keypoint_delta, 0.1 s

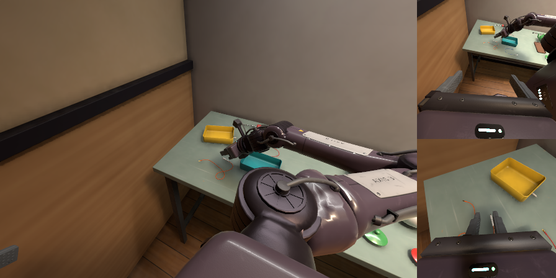R 77 496 552, -45 71 54, 74 -3 67, 28. L -207 252 56, 31 58 75, 93 -3 -35, 110. Camera 571, 0 61 79, 100 0 0

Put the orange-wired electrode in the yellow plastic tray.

R510517501503501502506504499 L500500500500501499500500499
